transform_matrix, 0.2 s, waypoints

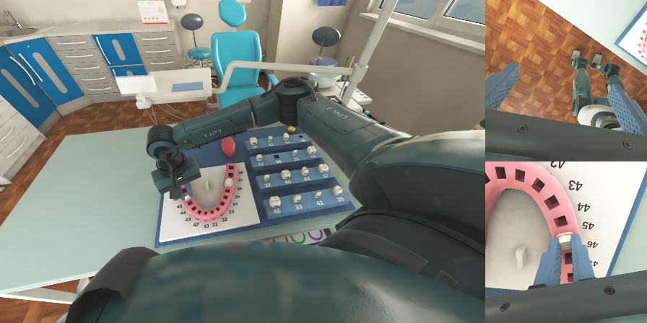R 434 -35 66, 0 0 -100, -3 100 0, 14. L 361 321 471, 0 0 -100, 0 -100 0, 110. Base. Head -30 48. Camera 98 -39 535, 58 -33 -74, -50 -87 0
right matrix: -1.000 -0.029 -0.001 0.434 -0.029 1.000 0.002 -0.035 0.001 0.002 -1.000 0.066; gripper: 0.014
left matrix: 1.000 0.001 0.000 0.361 0.001 -1.000 -0.001 0.321 0.000 0.001 -1.000 0.471; gripper: 0.110
base: 0.000 0.000 0.000
head: -0.525 0.839

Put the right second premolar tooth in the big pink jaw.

right matrix: -1.000 -0.030 -0.001 0.433 -0.030 1.000 0.002 -0.035 0.001 0.002 -1.000 0.066; gripper: 0.007
head: -0.522 0.838
